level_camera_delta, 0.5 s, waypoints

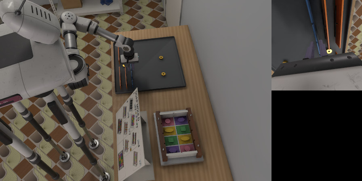R -119 1268 1055, 1 100 0, -100 1 -9, 17. Base. Camera 1336, -6 82 57, 100 7 0

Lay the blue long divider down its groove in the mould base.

R500528500500501500500
